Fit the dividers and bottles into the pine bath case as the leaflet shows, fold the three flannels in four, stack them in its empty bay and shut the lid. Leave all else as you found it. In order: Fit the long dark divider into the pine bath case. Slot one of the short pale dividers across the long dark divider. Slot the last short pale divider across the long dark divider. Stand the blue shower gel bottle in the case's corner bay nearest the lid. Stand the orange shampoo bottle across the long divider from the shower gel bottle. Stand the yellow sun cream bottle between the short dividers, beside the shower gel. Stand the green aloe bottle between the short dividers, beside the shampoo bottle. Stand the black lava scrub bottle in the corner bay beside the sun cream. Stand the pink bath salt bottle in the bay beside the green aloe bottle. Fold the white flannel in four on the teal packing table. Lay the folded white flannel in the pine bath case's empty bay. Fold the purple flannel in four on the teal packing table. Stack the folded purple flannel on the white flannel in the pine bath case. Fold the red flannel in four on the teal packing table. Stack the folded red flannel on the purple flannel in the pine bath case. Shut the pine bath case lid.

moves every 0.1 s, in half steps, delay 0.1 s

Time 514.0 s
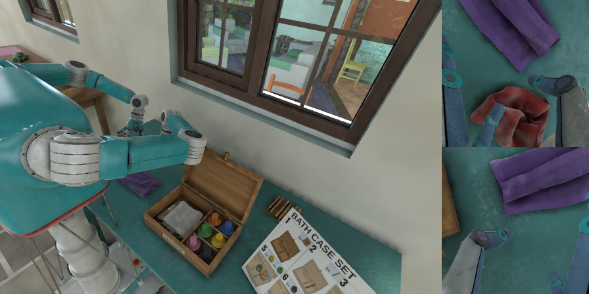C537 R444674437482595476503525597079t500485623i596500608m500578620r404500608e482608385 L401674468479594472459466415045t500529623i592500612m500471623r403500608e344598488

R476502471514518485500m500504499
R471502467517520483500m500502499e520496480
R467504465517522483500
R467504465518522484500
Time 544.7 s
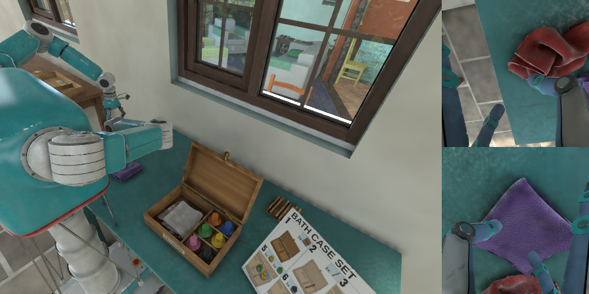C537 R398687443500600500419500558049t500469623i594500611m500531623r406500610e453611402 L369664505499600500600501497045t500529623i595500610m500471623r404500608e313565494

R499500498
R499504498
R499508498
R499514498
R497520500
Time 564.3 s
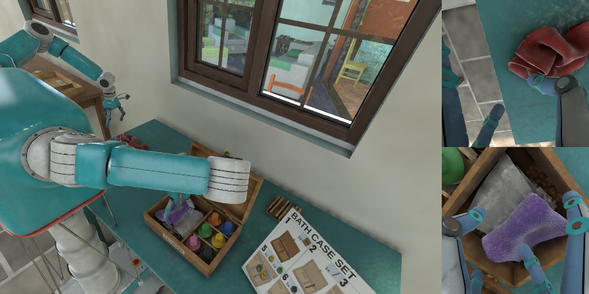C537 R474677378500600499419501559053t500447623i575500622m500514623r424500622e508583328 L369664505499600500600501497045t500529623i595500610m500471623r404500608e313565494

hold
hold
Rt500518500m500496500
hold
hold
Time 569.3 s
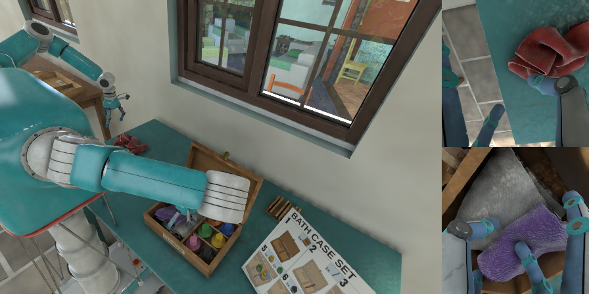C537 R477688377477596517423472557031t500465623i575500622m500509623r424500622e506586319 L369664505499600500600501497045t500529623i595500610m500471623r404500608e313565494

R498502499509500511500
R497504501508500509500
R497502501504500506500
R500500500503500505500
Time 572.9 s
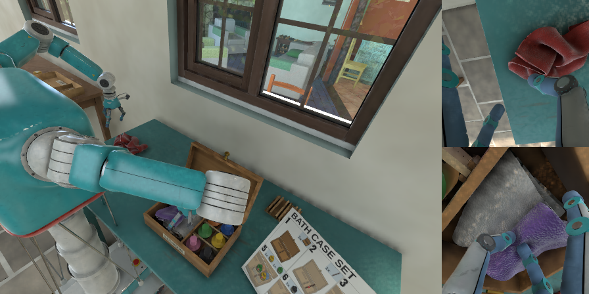C537 R478687375478596517423472557007t500491624i575500622m500512625r424500622e506584317 L369664505499600500600501497045t500529623i595500610m500471623r404500608e313565494

R506498494494500492500
R509498492492500491500
R509498492494500492500
R509498492494500492500
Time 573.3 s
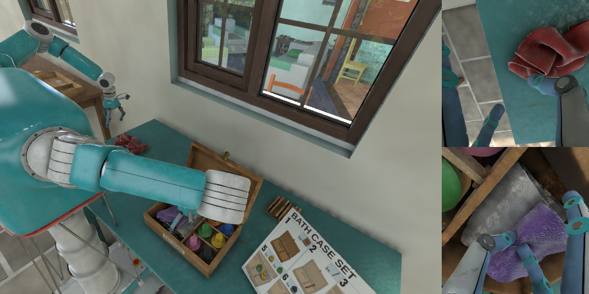C537 R480687374483598513422479558007t500491624i575500622m500512625r424500622e506584318 L369664505499600500600501497045t500529623i595500610m500471623r404500608e313565494

R507498492494500492500
R506498494494500492500
R508498494494500492500
R506498496496500494500
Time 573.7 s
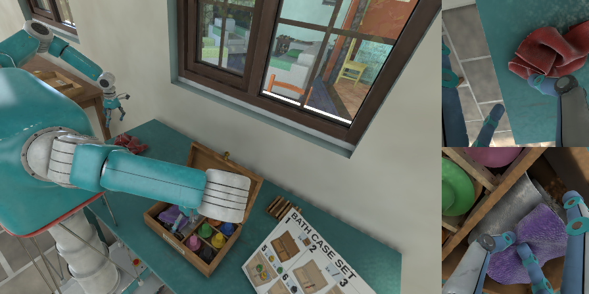C537 R482687372489599509420486559007t500491624i575500622m500512625r424500622e506584318 L369664505499600500600501497045t500529623i595500610m500471623r404500608e313565494

R504498495
R501498496498500499500
hold
hold
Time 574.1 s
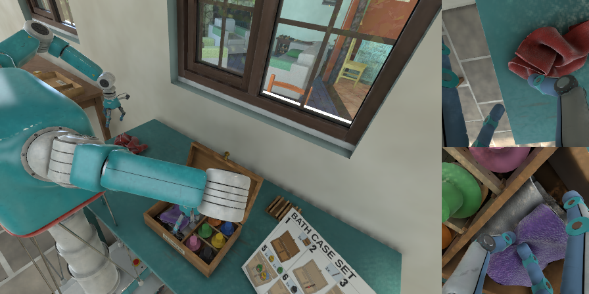C537 R484687372492599506420490559007t500491624i575500622m500511625r424500622e506584318 L369664505499600500600501497045t500529623i595500610m500471623r404500608e313565494

Rt500503498m500496498
Rt500493499m500506500
hold
Rt500492499m500506500
Rt500493500m500502499
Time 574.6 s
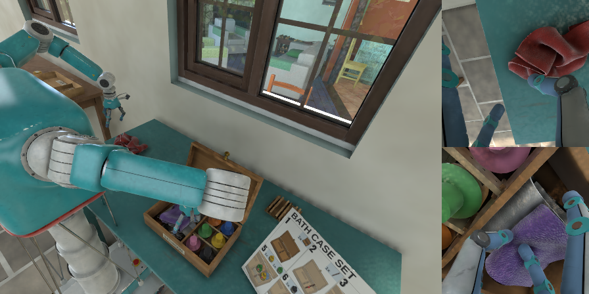C537 R484687372492599506420490559016t500486623i575500622m500515624r424500622e506584319 L369664505499600500600501497045t500529623i595500610m500471623r404500608e313565494

hold
hold
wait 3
R498496499
R498494499499500497500
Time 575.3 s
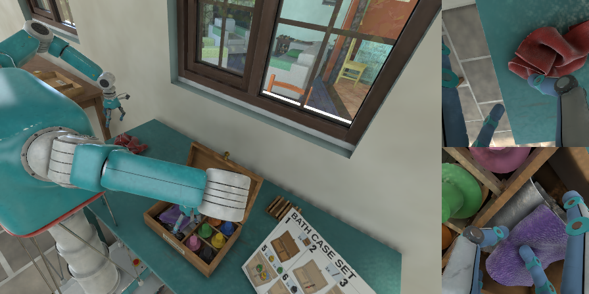C537 R484687372492599506420490559023t500480623i575500622m500516623r424500622e506584319 L369664505499600500600501497045t500529623i595500610m500471623r404500608e313565494

R498490499497500495500
R496484501497500495500
R496480501496500494500
R497476501494500492500
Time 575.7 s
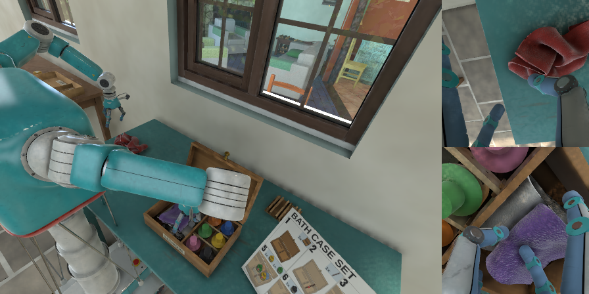C537 R483685372494600505420493559023t500480623i575500622m500516623r424500622e506583319 L369664505499600500600501497045t500529623i595500610m500471623r404500608e313565494

R496478501496500492500
R496482501496500494500
R497488501
R497492501
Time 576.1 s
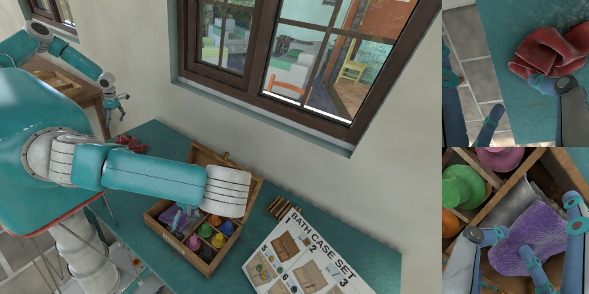C537 R483681372499600501420499560023t500480623i575500622m500516623r424500622e507582320 L369664505499600500600501497045t500529623i595500610m500471623r404500608e313565494

hold
hold
hold
Rt500509500i498500500m500494500r503500500
Ri487500505r513500505
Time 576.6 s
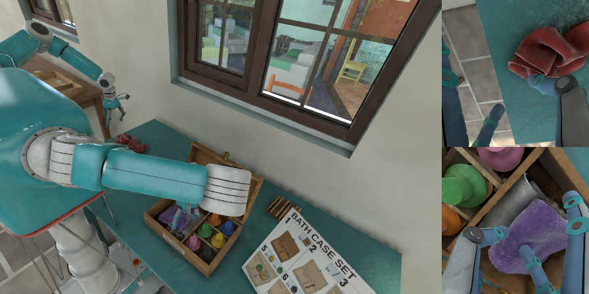C537 R482681372500600500420500560023t500480623i575500622m500516623r424500622e507582320 L369664505499600500600501497045t500529623i595500610m500471623r404500608e313565494

Rt500509500i487500505r513500505
Ri487500504r514500504
hold
Ri495500501
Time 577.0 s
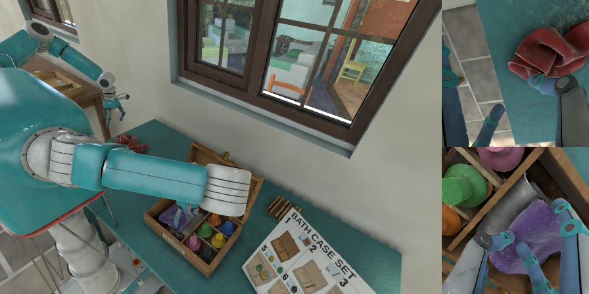C537 R482681372500600500420500560008t500490623i562500627m500511623r438500627e507582320 L369664505499600500600501497045t500529623i595500610m500471623r404500608e313565494

Ri495500500r505500500
Rr505500500
Ri496500500r505500500
Ri496500500r505500500
Ri496500500r505500500
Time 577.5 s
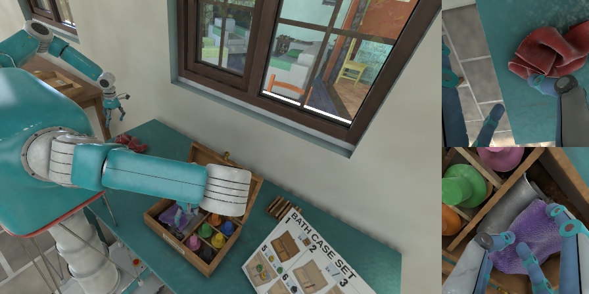C537 R482681372500600500420500560007t500490623i556500627m500510623r446500627e507582320 L369664505499600500600501497045t500529623i595500610m500471623r404500608e313565494

Ri496500500r505500499
Ri496500499r504500499
R497498501i496500499r504500499
R495498503i496500499r504500499
R490498505i496500499r504500499
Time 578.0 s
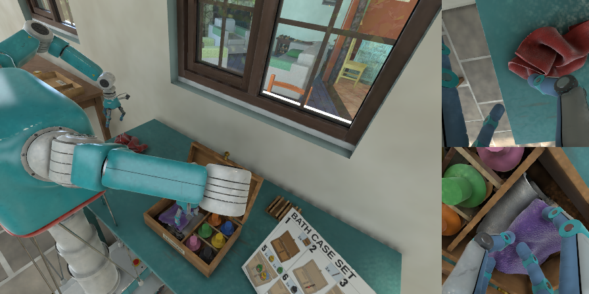C537 R482681372500600500420500560007t500490623i550500626m500510623r452500626e507582320 L369664505499600500600501497045t500529623i595500610m500471623r404500608e313565494

R484498510i496500499r504500499
R480498515498500499500i496500499r504500499
R477498518i496500499r504500499e505506531
R473500518i496500499r504500499
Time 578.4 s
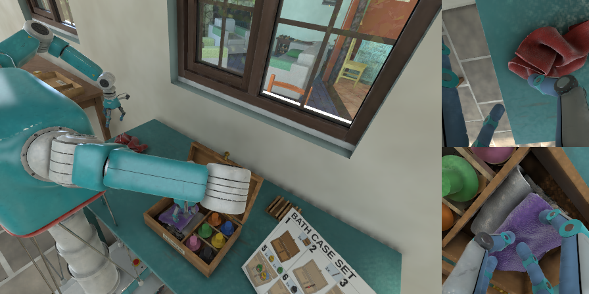C537 R480681375500600500420500559007t500490623i545500625m500510623r456500625e507584323 L369664505499600500600501497045t500529623i595500610m500471623r404500608e313565494

R473502518i496500499r503500499
R476508515i496500499
R479512512
R484514510
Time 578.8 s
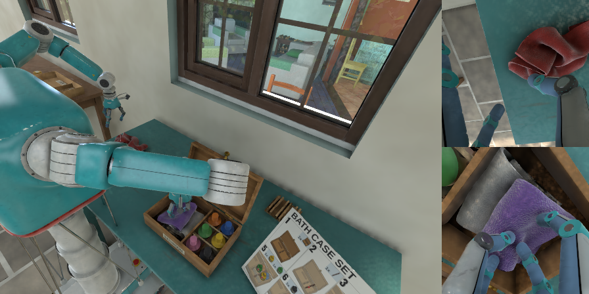C537 R474682379500600499420500559007t500490623i541500624m500510623r460500623e508586330 L369664505499600500600501497045t500529623i595500610m500471623r404500608e313565494

R489512507
R494508504
R497504501
R498502499
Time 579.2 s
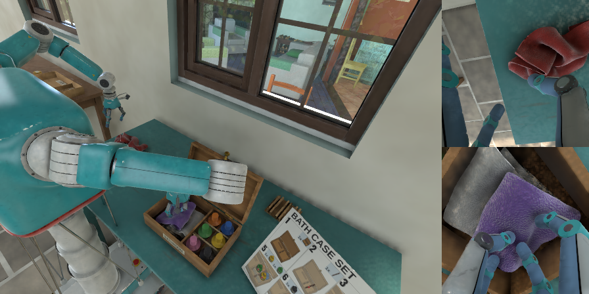C537 R472685380500600499420500560007t500490623i540500624m500510623r460500623e507590333 L369664505499600500600501497045t500529623i595500610m500471623r404500608e313565494

hold
hold
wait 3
R498500499
R498502499
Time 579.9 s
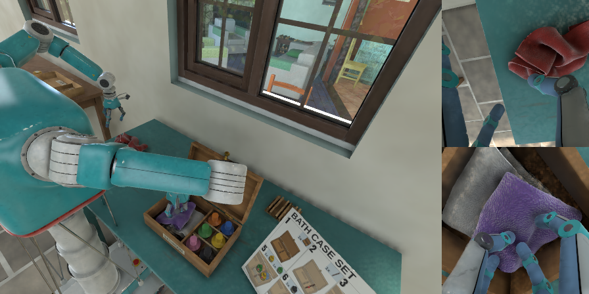C537 R472685380500600500420500560007t500490623i540500624m500510623r460500623e507590333 L369664505499600500600501497045t500529623i595500610m500471623r404500608e313565494

R499504497
R501506498
R500506500
R498506499
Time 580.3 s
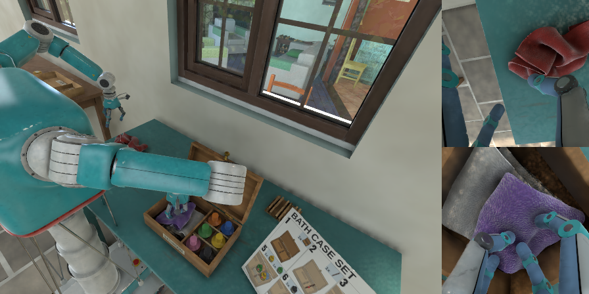C537 R472687380500600500420500560007t500490623i540500624m500510623r461500623e507591333 L369664505499600500600501497045t500529623i595500610m500471623r404500608e313565494

R498508499
R501510498
R501510498
R498496499
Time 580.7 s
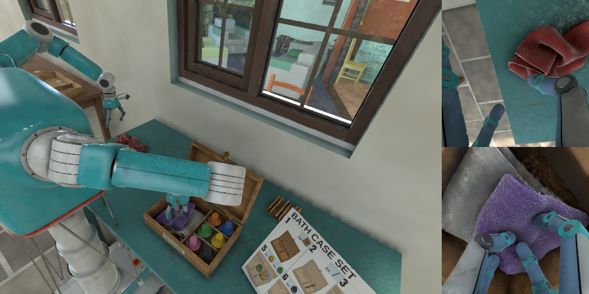C537 R472689380500600500420500560006t500491623i539500624m500510623r461500623e507592334 L368664505499600500600501497045t500529623i595500610m500471623r404500608e313565494

hold
R501496498
hold
hold
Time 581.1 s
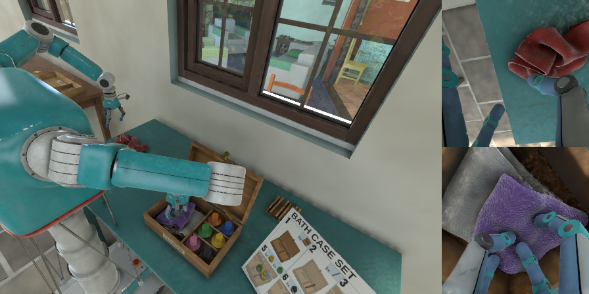C537 R472688380500600500420500559006t500491623i539500624m500510623r461500623e507592334 L369664505499600500600501497045t500529623i595500610m500471623r404500608e313565494

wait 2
R496498501
R492498504
R489500507
R489500507
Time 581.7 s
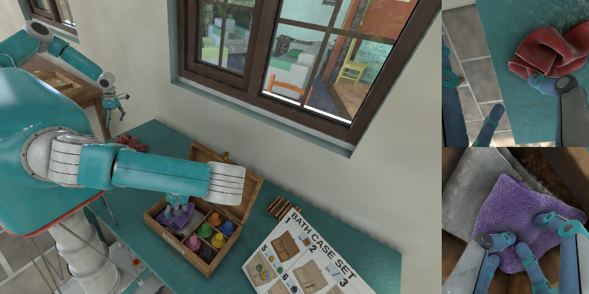C537 R471688381500600500420500560006t500491623i539500624m500510623r461500623e507592334 L369664505499600500600501497045t500529623i595500610m500471623r404500608e313565494

R489498507
R490498505
R489498507
R489498507
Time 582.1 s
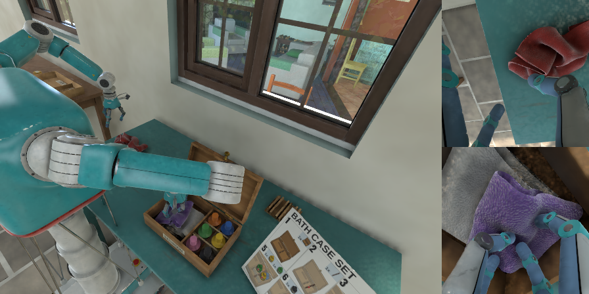C537 R469688382500600500420501560007t500490623i539500624m500510623r461500623e507594336 L369664505499600500600501497045t500529623i595500610m500471623r404500608e313565494

R489500507
R492500506
R495498503
hold
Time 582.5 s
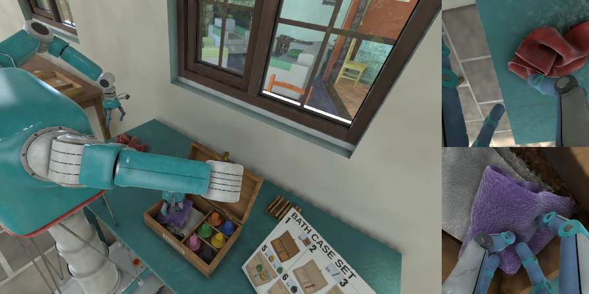C537 R467688384500600500420500560007t500490623i539500624m500510623r461500623e507595338 L369664505499600500600501497045t500529623i595500610m500471623r404500608e313565494

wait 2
R499496497
R499492497
R499484497
R499478496
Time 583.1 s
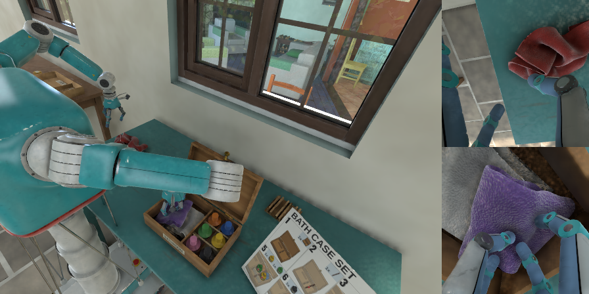C537 R467688384500600500420500560007t500490623i539500624m500510623r461500623e507594338 L369664505499600500600501497045t500529623i595500610m500471623r404500608e313565494

R501470492502498501500
R503464490
R502458488
R500458487
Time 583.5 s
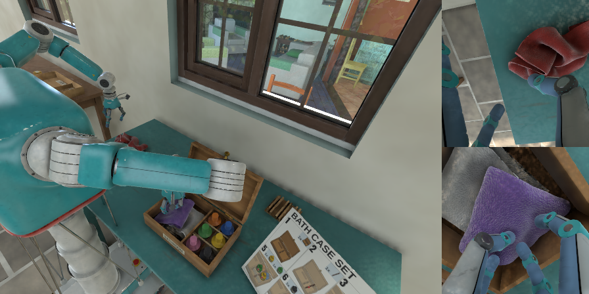C537 R467682383500600501419500559007t500490623i539500624m500510623r461500623e507590335 L369664505499600500600501497045t500529623i595500610m500471623r404500608e313565494

R501474492
R499490496
hold
hold
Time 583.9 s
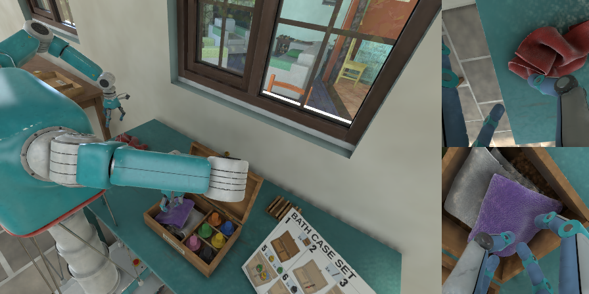C537 R468677381500600500419500559007t500490623i539500624m500510623r461500623e508587332 L369664505499600500600501497045t500529623i595500610m500471623r404500608e313565494

R499496497
R499492496
R500484494
R500478494
R501474492
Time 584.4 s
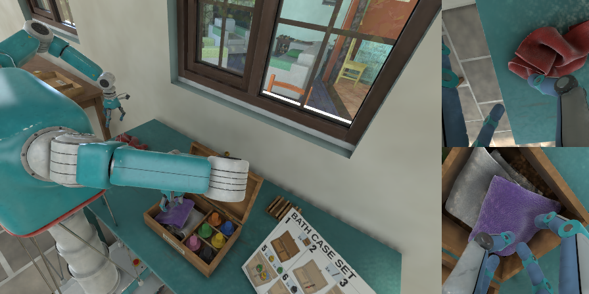C537 R467675380500600500419500559007t500490623i539500624m500510623r461500623e508586332 L369664505499600500600501497045t500529623i595500610m500471623r404500608e313565494

R501474490
R501478492498502499500
R500484494
R499490497500500500500
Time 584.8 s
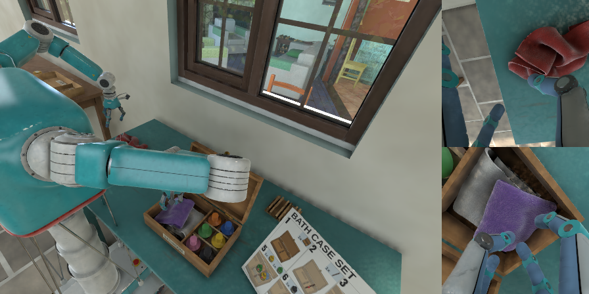C537 R468671379500600500420500559007t500490623i539500624m500510623r461500623e508582329 L369664505499600500600501497045t500529623i595500610m500471623r404500608e313565494

hold
hold
Rt500496500i505500500r495500500
Rt500493498i513500500r487500500
Rt500493498r488500500
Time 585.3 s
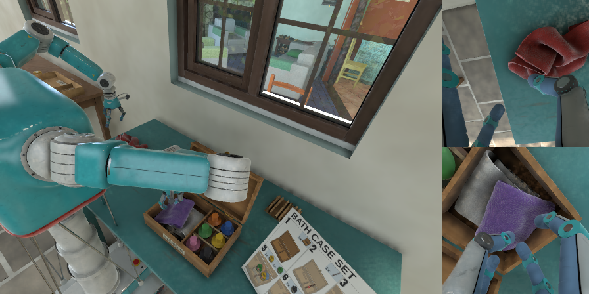C537 R468670379500600500420500559007t500490623i540500624m500510623r460500623e508581329 L369664505499600500600501497045t500529623i595500610m500471623r404500608e313565494

Rt500491499i510500500r491500500
Rt500487501i506500500r494500501
Rt500486502i505500501r496500501
Rt500485501i504500501r496500501
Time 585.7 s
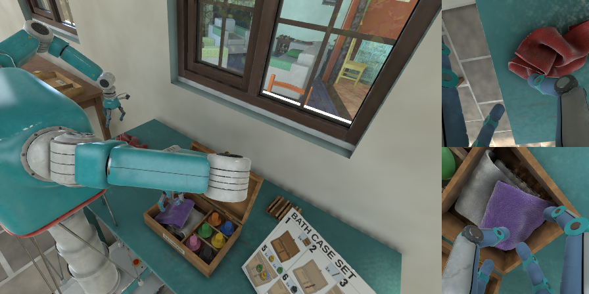C537 R468670379500600500420500559018t500479622i552500624m500510623r448500624e508581329 L369664505499600500600501497045t500529623i595500610m500471623r404500608e313565494

Rt500486500i504500501r496500500
Rt500490500i504500500r495500500
Ri505500500
Ri505500500r496500500
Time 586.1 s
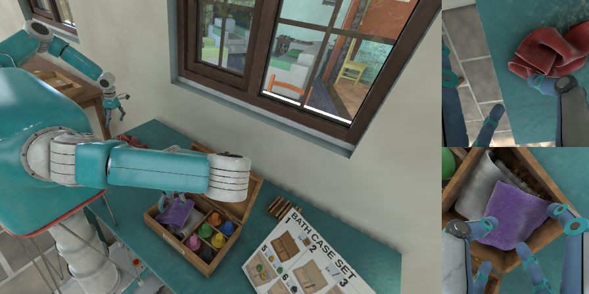C537 R468670379500600500420500559035t500462623i558500625m500510623r443500624e508582329 L369664505499600500600501497045t500529623i595500610m500471623r404500608e313565494

Ri504500500r496500500
Ri504500500
R501500498502498501500i504500500r496500500
R505502497503496503500i504500500r496500500
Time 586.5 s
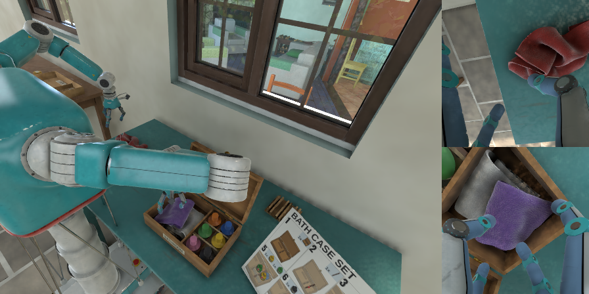C537 R468670379500600500419500559037t500460623i564500625m500510623r438500625e508582329 L369664505499600500600501497045t500529623i595500610m500471623r404500608e313565494

R510506495504494508500i504500499
R515510494505490510500i505500499r496500500
R519516494508486513500i505500499r496500500
R523520493511484518500r496500499
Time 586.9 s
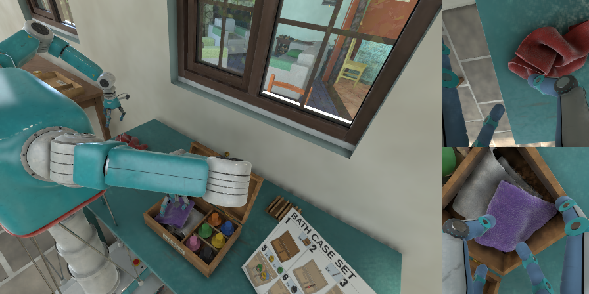C537 R470672378494600503416493554037t500460623i569500624m500510623r433500624e507581325 L369664505499600500600501497045t500529623i595500610m500471623r404500608e313565494

R526524492511482518500i503500499r495500499
R526526492511482516500
R521526494509488511500
R515526494504494506500
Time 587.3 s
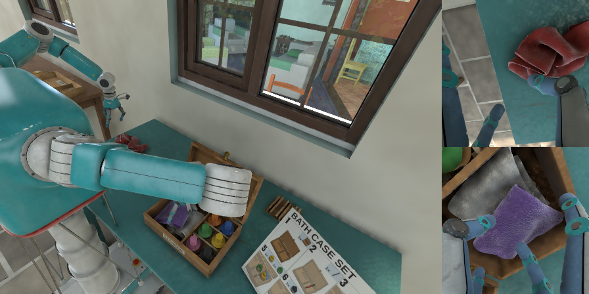C537 R475678377480598509412478542037t500460623i572500623m500510623r428500623e506580319 L369664505499600500600501497045t500529623i595500610m500471623r404500608e313565494

R508524496501496503500
R505520497
R503512499
R501506498
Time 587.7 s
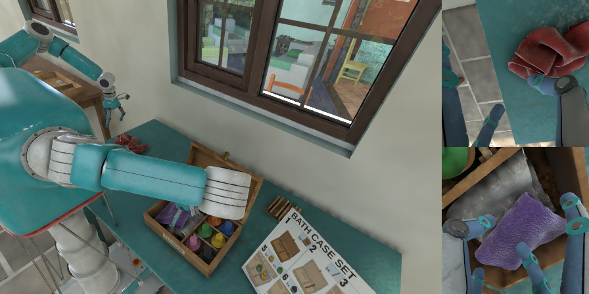C537 R477683376478597510412476540037t500460623i573500623m500510623r427500623e507583319 L369664505499600500600501497045t500529623i595500610m500471623r404500608e313565494

hold
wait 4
R500498500
R500500500
R500502500
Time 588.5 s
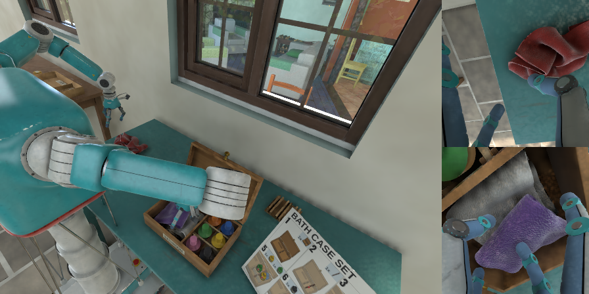C537 R477684376478597510412476540037t500460623i573500623m500510623r427500623e507583319 L369664505499600500600501497045t500529623i595500610m500471623r404500608e313565494

R499502497
R499504497
R499506497
R500508500
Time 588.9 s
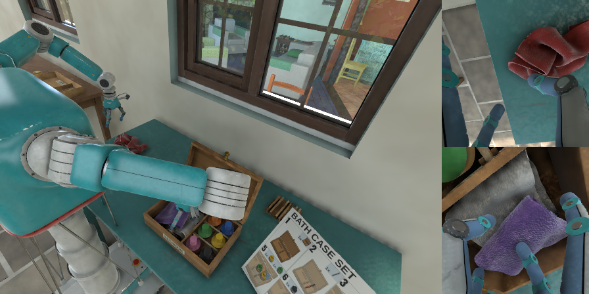C537 R477685376478597510412476540037t500460623i573500623m500510623r427500623e507584320 L369664505499600500600501497045t500529623i595500610m500471623r404500608e313565494

R500508500
R500508500
R499508497
R499506497
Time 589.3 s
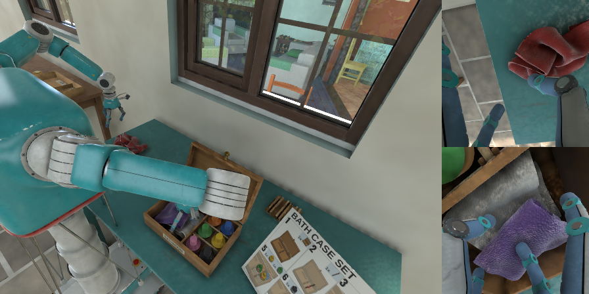C537 R477687376478597510412476540037t500460623i573500623m500510623r427500623e507585320 L369664505499600500600501497045t500529623i595500610m500471623r404500608e313565494

R500506500
R500508500
R500508500
R499506497
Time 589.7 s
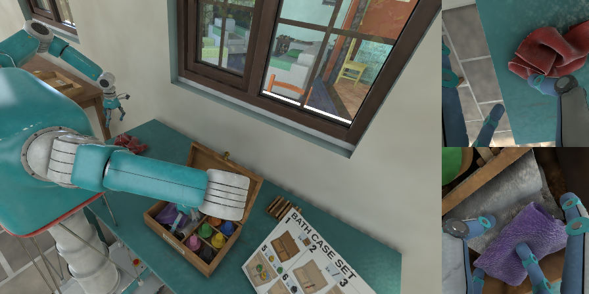C537 R477689376478597510412476540037t500460623i573500623m500510623r427500623e507587321 L369664505499600500600501497045t500529623i595500610m500471623r404500608e313565494

R499504497
hold
hold
R501500498
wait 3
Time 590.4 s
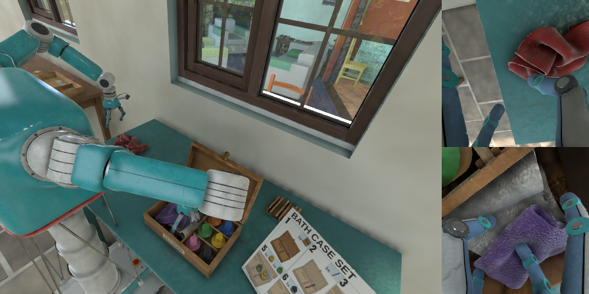C537 R477690376478597510412476540037t500460623i573500623m500511623r427500623e507588321 L368664505499600500600501497045t500529623i595500610m500471623r404500608e313565494

Rt500512501m500495499
Rt500508503
Rt500508503m500495499
Rt500508502
Rt500511501
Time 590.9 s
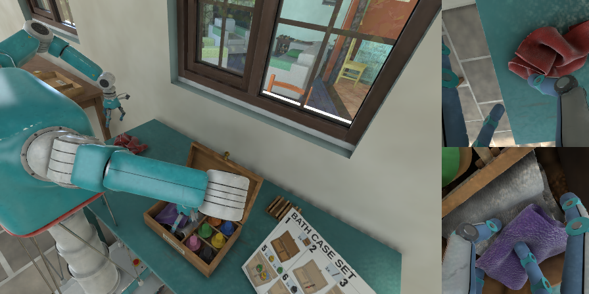C537 R477690376478597510412476540025t500469626i573500623m500507623r427500623e507588321 L368664505499600500600501497045t500529623i595500610m500471623r404500608e313565494

Rt500513499
Rt500514498
Rt500515496
Rt500515495
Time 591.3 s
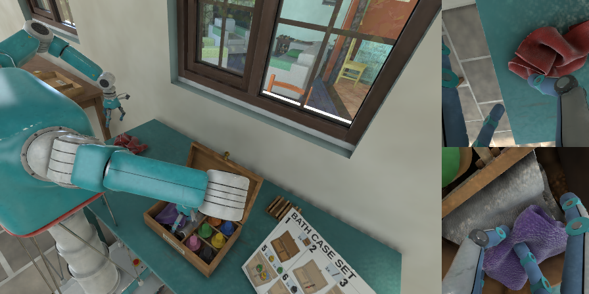C537 R477690376478597510412476540012t500482626i573500623m500507623r427500623e507588321 L369664505499600500600501497045t500529623i595500610m500471623r404500608e313565494

hold
Rt500509497
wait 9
R498496499
R496492501
